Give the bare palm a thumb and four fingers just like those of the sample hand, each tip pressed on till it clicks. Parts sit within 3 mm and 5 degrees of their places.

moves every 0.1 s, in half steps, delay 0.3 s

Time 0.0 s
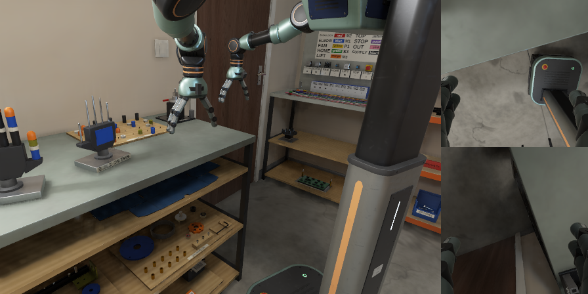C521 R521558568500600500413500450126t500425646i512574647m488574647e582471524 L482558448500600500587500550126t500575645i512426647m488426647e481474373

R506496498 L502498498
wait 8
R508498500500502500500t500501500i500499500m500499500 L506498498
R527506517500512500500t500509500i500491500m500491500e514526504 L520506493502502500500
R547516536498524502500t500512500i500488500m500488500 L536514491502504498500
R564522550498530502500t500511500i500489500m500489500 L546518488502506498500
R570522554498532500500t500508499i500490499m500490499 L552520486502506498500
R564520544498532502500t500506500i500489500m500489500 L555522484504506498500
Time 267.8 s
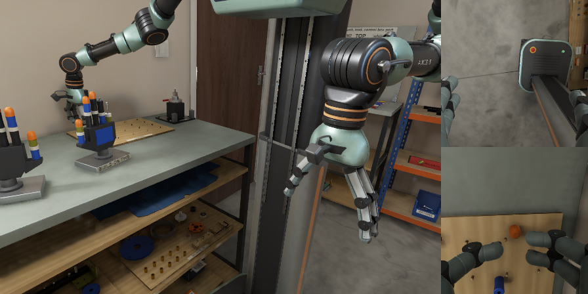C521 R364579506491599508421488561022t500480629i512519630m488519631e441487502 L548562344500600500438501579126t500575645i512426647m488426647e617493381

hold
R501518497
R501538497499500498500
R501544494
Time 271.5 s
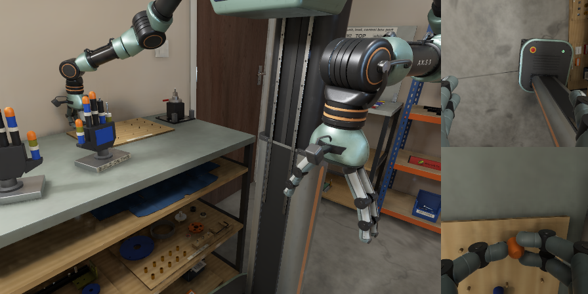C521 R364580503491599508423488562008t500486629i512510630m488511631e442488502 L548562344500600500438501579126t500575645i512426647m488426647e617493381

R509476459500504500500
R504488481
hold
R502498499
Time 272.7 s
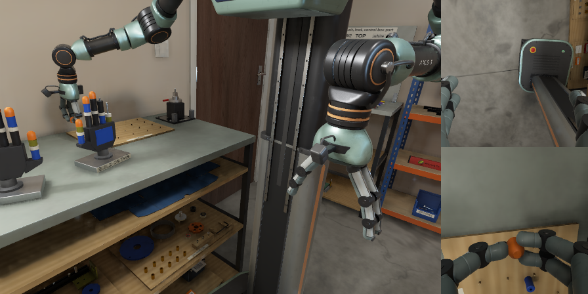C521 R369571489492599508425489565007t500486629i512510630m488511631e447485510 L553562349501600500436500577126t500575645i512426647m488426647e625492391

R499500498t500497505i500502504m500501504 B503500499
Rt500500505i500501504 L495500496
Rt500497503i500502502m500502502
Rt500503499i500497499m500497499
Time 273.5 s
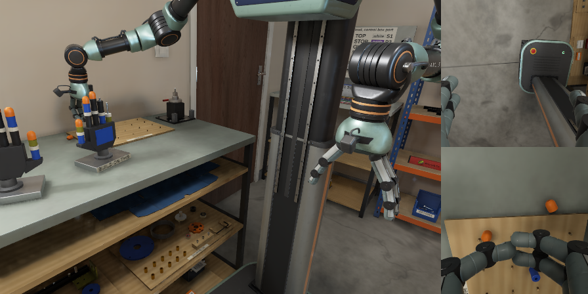C521 R372571486493599509422489561000t500494628i512504630m488503630e450485514 L562563354502600502433500575126t500575645i512426647m488426647e632493400

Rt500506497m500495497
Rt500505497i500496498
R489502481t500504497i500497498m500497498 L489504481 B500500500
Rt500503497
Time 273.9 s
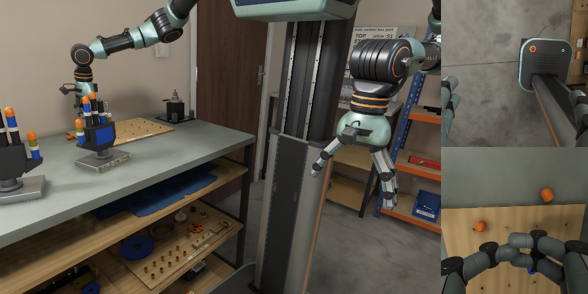C521 R378570497491599506422489562000t500496627i512502629m488502629e452484517 L568561365500600499433501574126t500575645i512426647m488426647e634491403

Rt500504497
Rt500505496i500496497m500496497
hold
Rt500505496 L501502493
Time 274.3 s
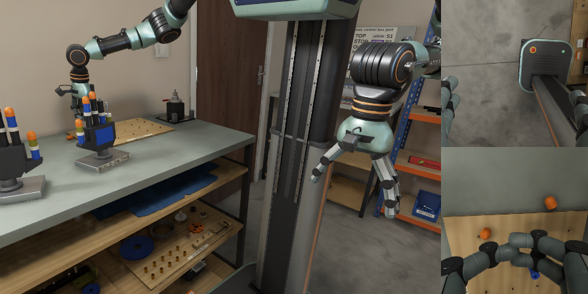C521 R376570493492599507422489562000t500496627i512502629m488502629e452485516 L566562361501600500433500574126t500575645i512426647m488426647e634492403

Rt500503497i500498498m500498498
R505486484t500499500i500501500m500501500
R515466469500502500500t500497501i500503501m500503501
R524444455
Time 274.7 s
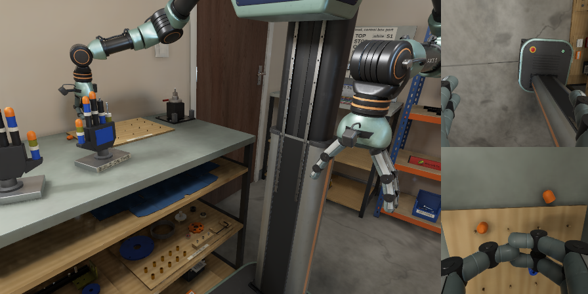C521 R377570494492599507422489562000t500496627i512502629m488502629e452485516 L567562363500600500433501574126t500575645i512426647m488426647e634492403

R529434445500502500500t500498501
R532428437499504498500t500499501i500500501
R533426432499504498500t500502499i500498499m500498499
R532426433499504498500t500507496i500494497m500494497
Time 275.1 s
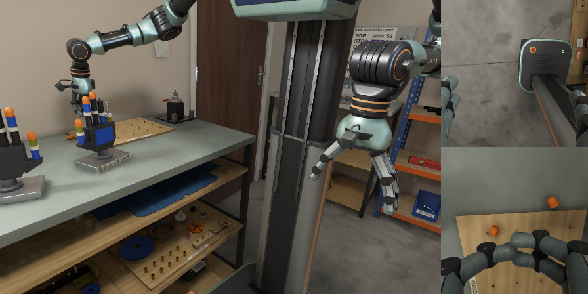C521 R380562487491599507423489562000t500494627i512505629m488504630e451479520 L567562362501600500433501574126t500575645i512426647m488426647e634492403

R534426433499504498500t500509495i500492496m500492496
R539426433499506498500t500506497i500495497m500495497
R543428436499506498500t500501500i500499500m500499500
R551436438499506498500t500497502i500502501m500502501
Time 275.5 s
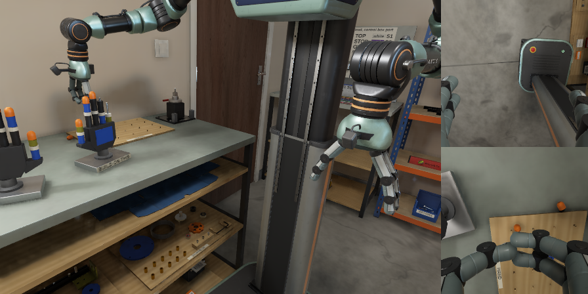C521 R386547473492599507424490565000t500496627i512503629m488503629e448472522 L567562362500600500433501574126t500575645i512426647m488426647e634492403

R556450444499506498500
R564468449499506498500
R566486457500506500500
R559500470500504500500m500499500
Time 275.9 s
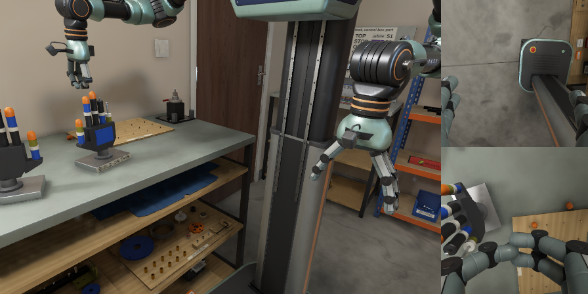C521 R396534460493600507427490568000t500495628i512504630m488504630e446473520 L567562362500600500433501574126t500575645i512426647m488426647e634492403

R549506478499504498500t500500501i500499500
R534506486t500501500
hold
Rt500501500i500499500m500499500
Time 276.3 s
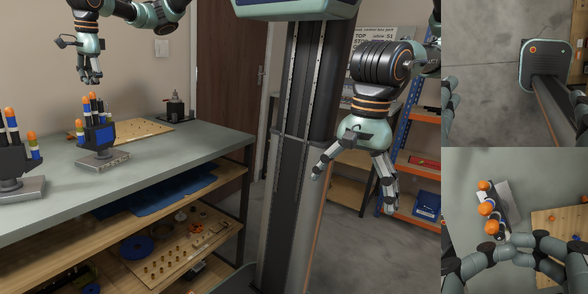C521 R408531452493600507430490570000t500494628i512504630m488504630e450480518 L567562362500600500433500574126t500575645i512426647m488426647e634492403

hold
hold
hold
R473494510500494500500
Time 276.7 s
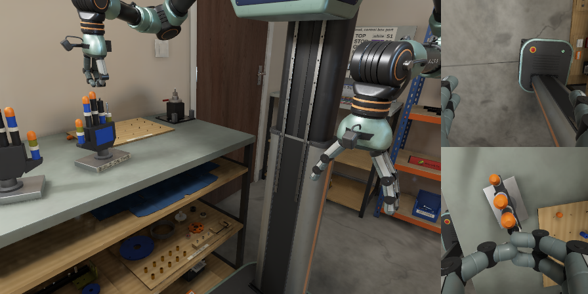C521 R411532451494600507430491571000t500494628i512504630m488504630e450482517 L567562362500600500433500574126t500575645i512426647m488426647e634492403

R446492522499488498500t500495501i500505500m500505500
R423494538497480495500t500488501i500512500m500512500
R414500547495476496500t500485501i500514500m500514500
R414506556495474496500i500513500m500513500
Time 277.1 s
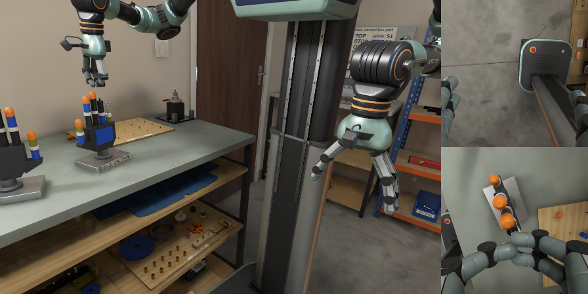C521 R407531452494600506428491569000t500494628i512504630m488504630e448478518 L567562362500600500433500574126t500575645i512426647m488426647e634492403

R416512564495472496500
R421516572494470494500
R429516575497472495500
R436516576498474496500
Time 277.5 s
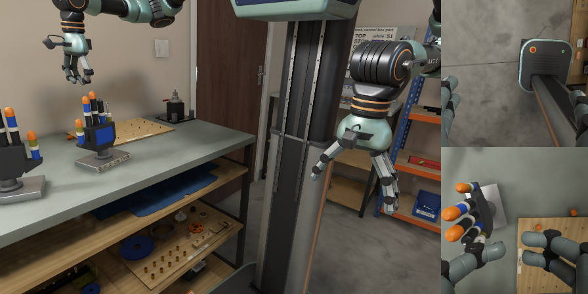C521 R389532463498600503417497556021t500480630i512518630m488518630e444470519 L567562362500600500433500574126t500575645i512426647m488426647e634492403

R442514570498476496500
R450512563499482498500
R464510547499488498500
R480504527500492500500
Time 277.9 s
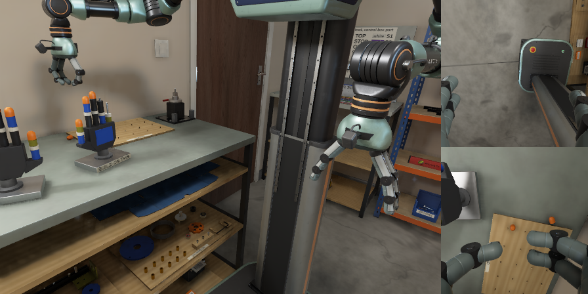C521 R374536479502600500408502538025t500479630i512521630m488521630e442472516 L567562362500600500433500574126t500575645i512426647m488426647e634492403

R496500509
hold
hold
hold
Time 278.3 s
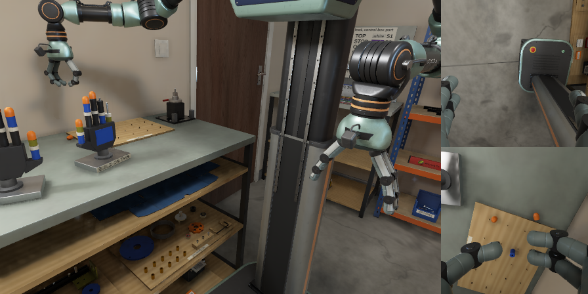C521 R367538487504600498405504531025t500479630i512521630m488521630e441474513 L567562362500600500433501574126t500575645i512426647m488426647e634492403

hold
R502500499 L502502499
R502510499e500512500 L502510499e500512500
R502522499e500526500 L502524499e500526500
